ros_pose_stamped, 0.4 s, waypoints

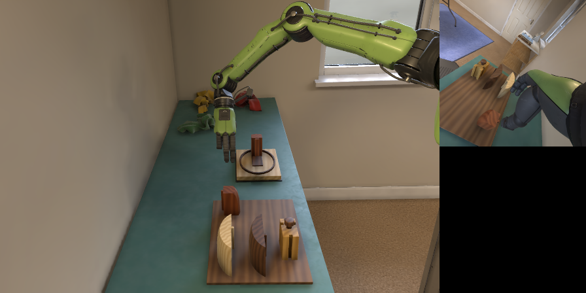R 436 -512 1015, 0 0 -100, 43 90 0, 63, tips 15 8 125, 24 86 125, 6 85 125, -10 40 66. Base. Camera 847 431 1547, -33 -83 -44, -92 39 -4
pose: {position: {x: 0.4357, y: -0.5115, z: 1.0155}, orientation: {x: 0.220, y: 0.976, z: 0.000, w: 0.002}}
gripper: {position: 0.0627}
thumb: {thumb_x: 0.0151, thumb_y: 0.0079, thumb_z: 0.1246}
index: {index_x: 0.0236, index_y: 0.0858, index_z: 0.1253}
middle: {middle_x: 0.0064, middle_y: 0.0854, middle_z: 0.1253}
ring: {ring_x: -0.0098, ring_y: 0.0399, ring_z: 0.0657}
base: {forward: 0.0000, left: 0.0000, turn_left: 0.000}

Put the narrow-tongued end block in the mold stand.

pose: {position: {x: 0.4363, y: -0.5113, z: 0.9126}, orientation: {x: 0.218, y: 0.976, z: 0.005, w: 0.001}}
gripper: {position: 0.0631}
thumb: {thumb_x: 0.0152, thumb_y: 0.0076, thumb_z: 0.1246}
index: {index_x: 0.0235, index_y: 0.0853, index_z: 0.1253}
middle: {middle_x: 0.0064, middle_y: 0.0856, middle_z: 0.1253}
ring: {ring_x: -0.0098, ring_y: 0.0399, ring_z: 0.0658}
